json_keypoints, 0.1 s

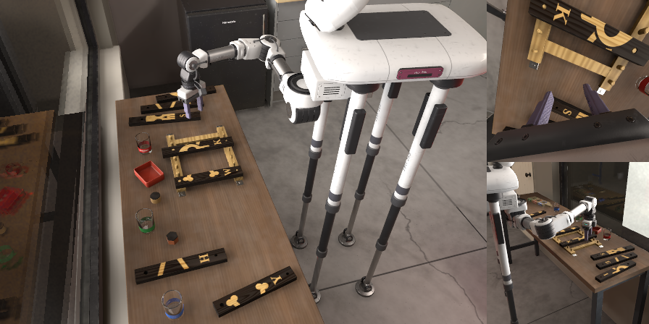R 639 -185 107, -1 2 -100, 71 70 0, 57. Base. Camera 568 1154 1073, -7 -72 -69, -100 10 0
{"arm": {"points": [640.2, -187.0, 226.7, 611.2, -211.9, 106.6, 666.3, -157.7, 106.9]}, "base": [0.0, 0.0, 0.000]}

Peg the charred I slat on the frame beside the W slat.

{"arm": {"points": [642.9, -208.7, 226.1, 609.8, -229.2, 106.2, 673.6, -185.4, 106.1]}, "base": [-0.1, 0.0, 0.000]}
